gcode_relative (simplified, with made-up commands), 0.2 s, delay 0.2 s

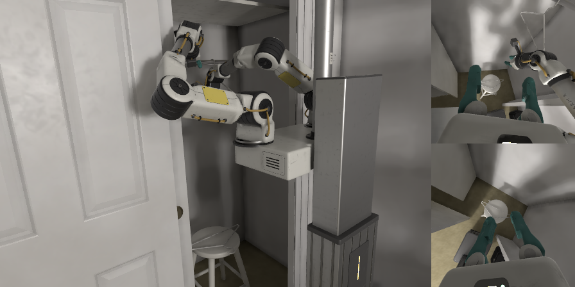R 555 48 1211, 55 6 -83, 60 -72 35, 26. L 394 202 1410, 79 -38 -49, -38 -92 11, 72. Camera -565 750 1349, 81 -55 -23, -57 -82 -5

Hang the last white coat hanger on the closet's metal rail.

T1 G91 G1 X-11.3 Y3.3 Z-47.7 A-3.8 B1.3 C6.0 S26.0
